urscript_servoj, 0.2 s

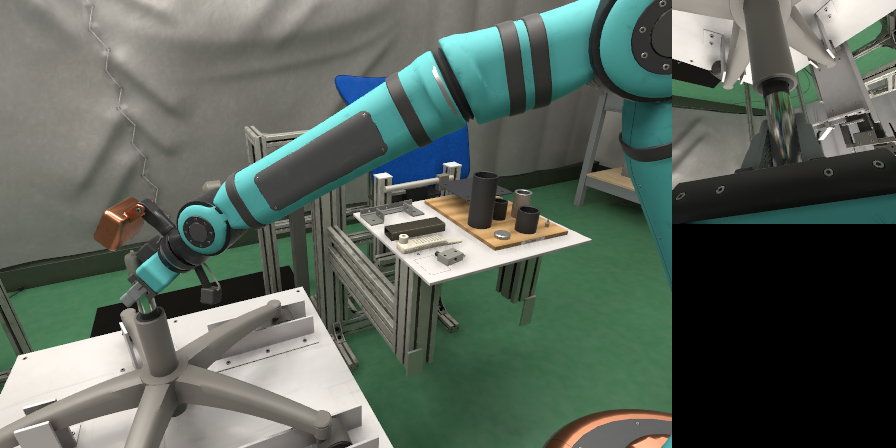R joints -58 23 97 4 10 -4, 567 802 85, 40 65 -65, -85 53 1, 28. Base. Camera -86 669 471, 85 -30 -43, -35 -94 -3
servoj([-1.0044, 0.4062, 1.6868, 0.0726, 0.1763, -0.0756])
rq_move(191)
set_base([0.000, 0.000, 0.0000])

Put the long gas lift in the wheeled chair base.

servoj([-1.0039, 0.4065, 1.6857, 0.0749, 0.1785, -0.0779])
rq_move(119)
set_base([0.000, 0.000, 0.0001])
